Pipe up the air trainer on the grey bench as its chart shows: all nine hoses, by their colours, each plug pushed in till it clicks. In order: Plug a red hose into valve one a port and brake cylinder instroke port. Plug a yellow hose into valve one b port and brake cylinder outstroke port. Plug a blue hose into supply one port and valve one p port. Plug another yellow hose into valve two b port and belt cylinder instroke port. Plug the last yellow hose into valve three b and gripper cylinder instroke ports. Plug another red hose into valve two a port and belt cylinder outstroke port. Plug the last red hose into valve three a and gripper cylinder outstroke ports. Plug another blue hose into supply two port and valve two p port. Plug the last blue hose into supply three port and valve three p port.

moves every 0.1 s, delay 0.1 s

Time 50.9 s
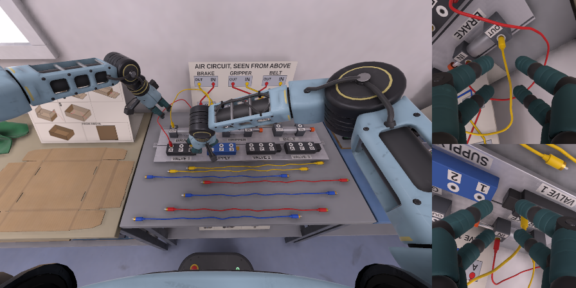C553 R492626344496594535411513455022t519481631i519519631m481519631r481481631e560542302 L449607373514595529424492564021t519519631i519481631m481481631r481519631e405538292 E500553

R582480479475480465500e518484496 L491463463480516537500
R585485479475480465500e515489497 L491479457480516537500
R586491480475480465500e512492497 L491494452480516537500
R585498481475481465500 L491510449481516537500
R582505482475481465500 L492525446481517537500
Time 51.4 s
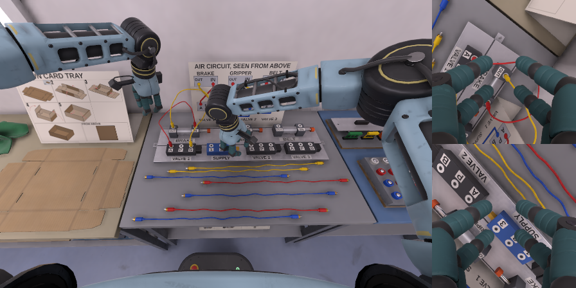C553 R524619336534594508438529427023t519480631i519520631m481520631r481481631e568535300 L444594358470595506448478582022t519519631i519481631m481480631r481519631e416526294 E500553

R577512482475481464500 L493541444480517537500e535509515
R571519482476480464500 L494554444480516537500
R561526483476480465500 L495565446481516537500
R550533484477481466500e473534506 L497573450481516535500
R536539486478482468500 L499577458483515533500
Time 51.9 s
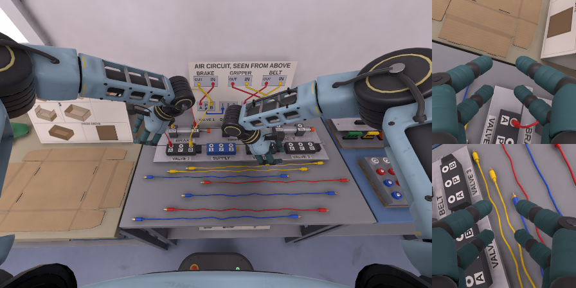C553 R555623329573568496474522406023t519480631i519520631m481520631r481481631e568539301 L440610337428569496479483596022t519519631i519481631m481480631r481519631e429530299 E500553

R524542488481483471500e466555501 L501576466484514529500
R513538491485486478500e473555498 L502564477489511522500
R506531494491490485500e483544495 L503547485493508514500
R502519496 L502528492
R500510497
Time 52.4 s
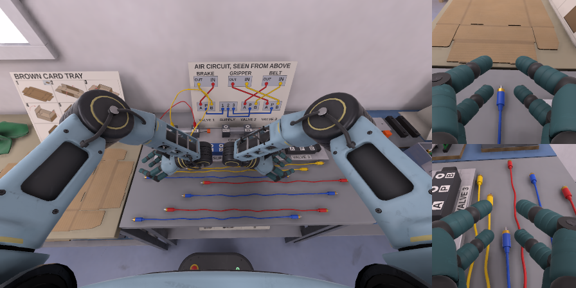C553 R566638325593537499499502400023t519480631i519520631m481520631r481481631e557558302 L439637324407536500499499600022t519519631i519481631m481480631r481519631e449557302 E500553

R499504498499499499500
hold
R500500499 L500500499500500500500
hold
L500499499
R500500499t500505500i500495500m500495500r500504500 L500500499t500496500i500504500m500505500r500496500
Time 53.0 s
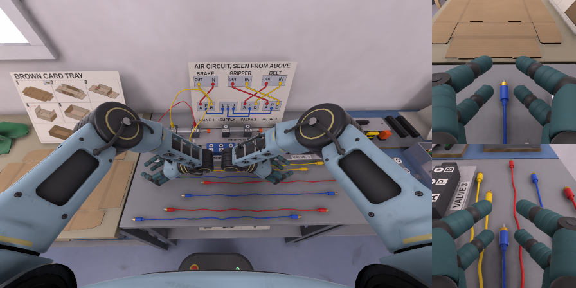C553 R566641325594534501501500400023t519480631i519520631m481520631r481481631e556561301 L439640324406534501501500600022t519519631i519481631m481480631r481519631e451560302 E500553

R499503499t500504499i500495499m500495499r500505499 L499504500t500497499i500505498m500506498r500494498
R499508499t500504500i500496500m500496500r500504500e500512498 L499509500500499500500t500496500i500504500m500504500r500496500
R499513499t500503499i500496499m500496499r500504499e502518496 L499514501t500497499i500504499m500504499r500496499
R499516500501501500500t500499500i500501500m500501500r500499500 L500518500t500499501i500501501m500500501r500500501e500522495
R499516500t500499500i500500501m500500501r500500501 L500517500500499500500t500498499i500504499m500504499r500496499e497522494
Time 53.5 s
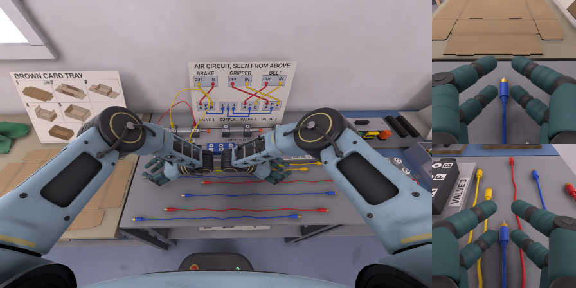C553 R566643325594534501501500400013t519486631i519515631m481515630r481485630e556564301 L439643324406534500500500600013t519515631i519486630m481486631r481514631e451563301 E500553

R500513501t500499501i500500501m500501501 L499515499t500501500i500499500m500499500r500501500e497520495
R499509501 L499510499i500499500m500499500r500501500e496515496
R500506501t500501500e500510497 L500506499t500501501i500498501e496511497
L500503499
hold
